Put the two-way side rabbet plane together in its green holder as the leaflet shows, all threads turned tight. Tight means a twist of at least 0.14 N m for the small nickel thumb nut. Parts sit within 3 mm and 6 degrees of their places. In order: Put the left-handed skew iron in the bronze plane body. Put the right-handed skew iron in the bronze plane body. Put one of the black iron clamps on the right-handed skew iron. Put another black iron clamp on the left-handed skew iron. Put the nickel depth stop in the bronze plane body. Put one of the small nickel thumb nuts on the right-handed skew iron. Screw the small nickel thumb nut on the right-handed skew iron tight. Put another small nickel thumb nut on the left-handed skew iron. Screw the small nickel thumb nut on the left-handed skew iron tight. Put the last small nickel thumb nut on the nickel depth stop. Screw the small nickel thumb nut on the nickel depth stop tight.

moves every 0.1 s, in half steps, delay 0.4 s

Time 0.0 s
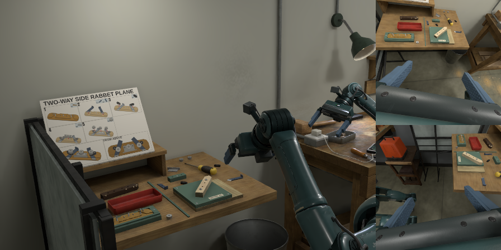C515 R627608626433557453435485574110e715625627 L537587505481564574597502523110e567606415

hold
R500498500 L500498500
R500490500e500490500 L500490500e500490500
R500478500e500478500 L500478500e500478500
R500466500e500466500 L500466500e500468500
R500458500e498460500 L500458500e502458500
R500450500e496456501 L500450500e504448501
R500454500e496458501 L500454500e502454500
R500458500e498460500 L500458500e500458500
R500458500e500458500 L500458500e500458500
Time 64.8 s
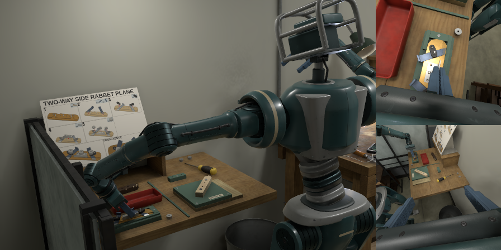C515 R611556698421557478464485592110e694573668 L444660567547584529549502413002e478578524

hold
hold
hold
hold
L501478504
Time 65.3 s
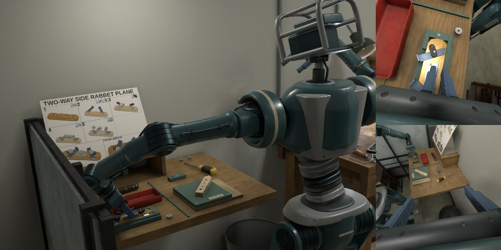C515 R611556698421557478464485592110e694573668 L444661567547584529549502413012e478578524

L504458509500496500522
L512450530499482504500
L524460553495468507500
L533476577494454509500
L538490595496444511500
L543494602502438510500
L546494603505436507500
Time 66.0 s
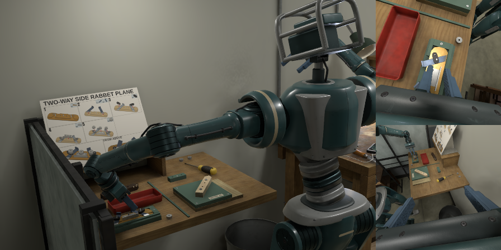C515 R611556698421557478464485592110e694573668 L446653571542585532557502418029e480577518

L543494600509440504500
L541494600511442502500
L540494596512448500500
L538496593514454499500
L535498591514460499500
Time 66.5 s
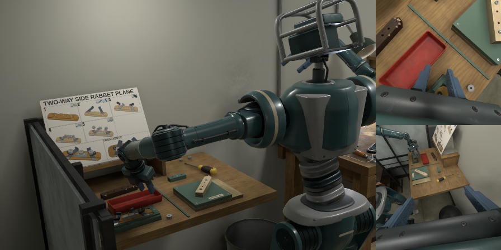C515 R611556698421557478464485592110e694573668 L457650597514587547590508457034e485577511

L536498597516462499500
L537498599516466497500
L537498603516470497500
L536500605514474497500
L533502604512478498500e483516605
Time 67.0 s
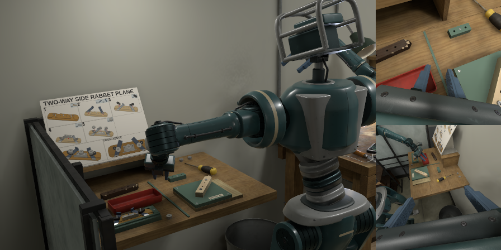C515 R611556698421557478464485592110e694573668 L467649622491581558599511499034e480576520

L534504606512482498500e490514612
L533504604510486498500
L535506603506488499500
L535506603506490499500
L536506605506490499500
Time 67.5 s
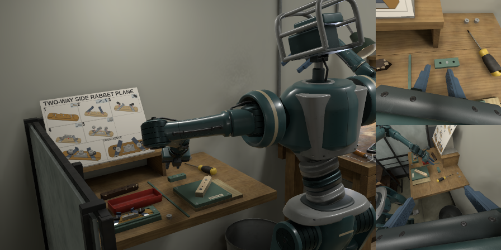C515 R611556698421557478464485592110e694573668 L477649651479574564597507523034e473580545

L534506606508490499500
L534506606508490499500e541518598
L533506602506492499500
L536506605506492499500
L535508603506492499500
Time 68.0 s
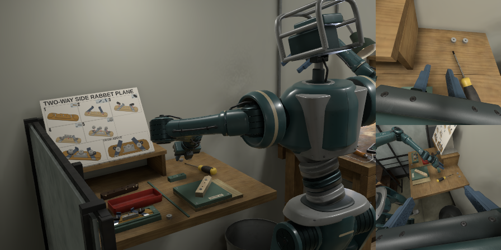C515 R611556698421557478464485592110e694573668 L486651679473570566594504534034e476586574

L529512588506492499500
L520518561506494499500
L508518533
L500508512
L498502502
